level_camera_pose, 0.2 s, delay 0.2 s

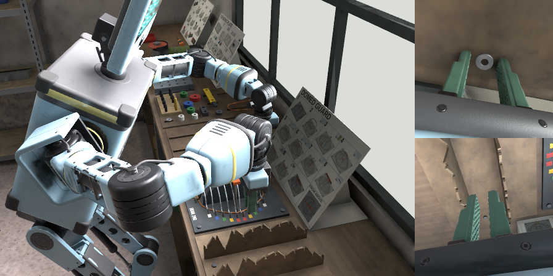R 80 672 781, 0 100 0, -23 0 97, 13. L 177 856 1347, -1 100 0, 97 1 24, 33. Base. Camera 868, -2 52 85, 100 4 0
R520668445500600500477500597013 L544714587499600500597501524033 B500500500

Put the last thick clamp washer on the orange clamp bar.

L544714587499600500597501524000
